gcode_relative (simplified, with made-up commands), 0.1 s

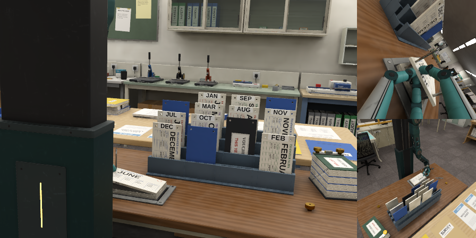R 262 31 43, 44 -89 -15, -79 -46 40, 1, tips 0 -7 150, 13 7 152, -5 3 151. Base. Camera -815 -430 461, 96 21 -19, 23 -97 4

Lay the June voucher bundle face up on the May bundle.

G91 G1 X-0.2 Y6.9 Z1.8 A0.4 B-0.2 C0.0 S0.0
M100 (thumb) 0.0 -11.0 6.0
M100 (index) 11.0 7.0 9.0
M100 (middle) -13.0 8.0 10.0
